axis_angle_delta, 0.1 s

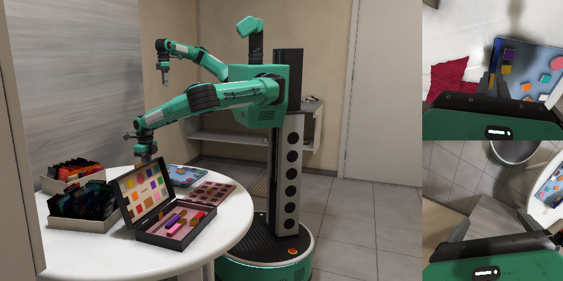R 468 -340 1107, 0 0 -100, 0 100 0, 110. L 617 158 772, 1 0 -100, -64 -76 -1, 19. Base. Camera 666 1563 1258, -23 -94 -25, -97 24 -1

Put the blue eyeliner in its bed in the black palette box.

right position: 0.0 0.0 0.0; rotation: -0.66 -0.75 -0.03 0.1
left position: 0.0 0.1 -1.8; rotation: -0.52 -0.84 0.18 0.1; gripper: 2.0
base: 0.0 0.0 0.0
